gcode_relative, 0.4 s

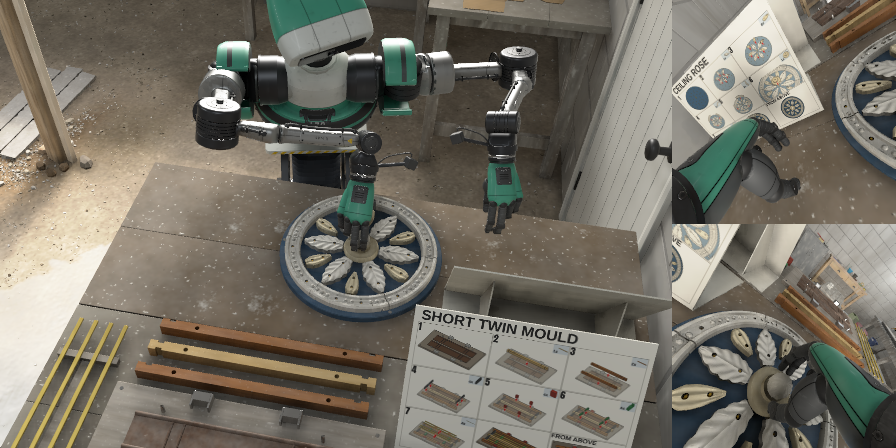R 475 90 69, 0 0 -100, 96 -27 0, 48, tips 15 15 124, 24 78 125, 6 78 125, -10 40 66, -22 39 59. L 470 381 112, -1 -1 -100, -100 0 1, 49, tips 15 -14 125, 24 -79 125, 6 -79 125, -10 -40 66, -21 -40 59. Base. Camera 1579 -47 1309, -68 5 -73, 5 100 1

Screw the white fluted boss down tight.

T1 G91 G1 X-0.2 Y0.2 Z0.1 A0.2 B0.0 C43.9 S48.1
T2 G91 G1 X0.0 Y0.0 Z0.0 A0.0 B0.0 C0.0 S49.5
